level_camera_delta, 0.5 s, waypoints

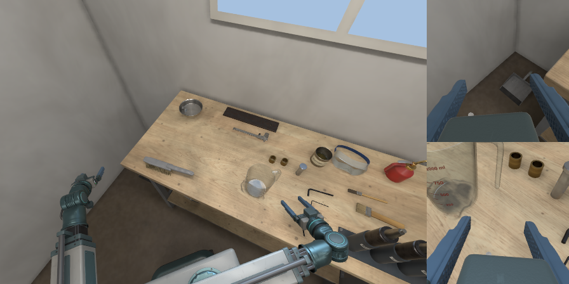R 309 828 263, -21 59 78, 97 4 23, 67. L -594 823 406, -31 58 76, 93 0 38, 80. Camera 921, -2 82 57, 100 3 0

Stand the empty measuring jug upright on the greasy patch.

R503501487500500500512 L500500500500500500500
